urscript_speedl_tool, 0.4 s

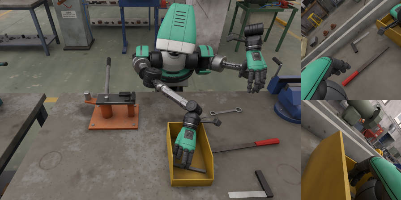R 137 676 428, -17 93 -32, -24 -35 -90, 30, tips 15 20 126, 23 65 125, 7 66 125, -10 41 66, -21 39 59. L 421 477 703, 0 100 0, -2 0 100, 96, tips 15 12 123, 21 -106 124, 4 -106 125, -13 -107 122, -28 -104 102. Camera 707, 0 64 77, 100 0 0

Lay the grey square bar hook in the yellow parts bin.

speedl(in_tool([-0.013, 0.025, -0.113, -0.21, -0.09, 0.13]), a=5) # right
rq_move(195) # right
set_thumb([0.000, 0.025, -0.003]) # right
set_index([0.000, 0.000, 0.000]) # right
set_middle([0.000, 0.000, 0.000]) # right
set_ring([0.000, 0.000, 0.000]) # right
set_little([0.000, 0.000, 0.000]) # right
speedl(in_tool([0.000, 0.000, 0.000, 0.00, 0.00, 0.00]), a=5) # left
rq_move(0) # left
set_thumb([0.000, 0.000, 0.000]) # left
set_index([0.000, 0.000, 0.000]) # left
set_middle([0.000, 0.000, 0.000]) # left
set_ring([0.000, 0.000, 0.000]) # left
set_little([0.000, 0.000, 0.000]) # left
